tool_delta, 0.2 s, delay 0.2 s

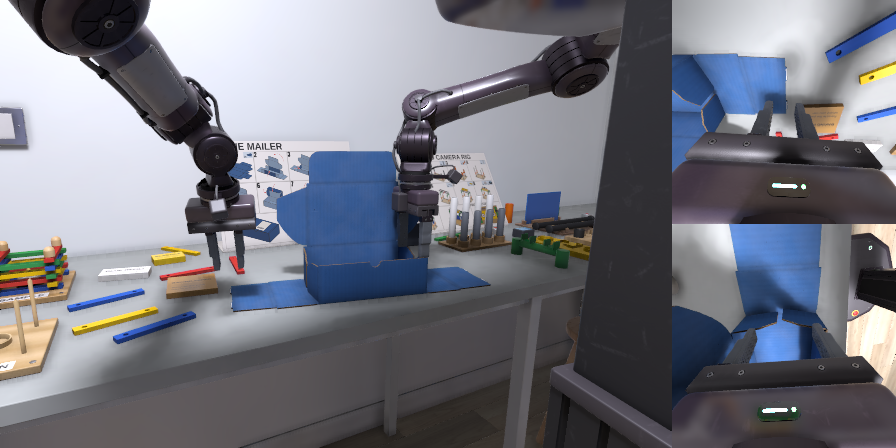R 163 220 828, 1 100 -1, 32 -1 -95, 80. L -193 220 712, 1 96 27, -99 5 -16, 31. Base. Camera 302, 0 21 98, 100 -1 0

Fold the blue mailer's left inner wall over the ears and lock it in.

R502498513497499500501 L498539537489499484500 B500500500
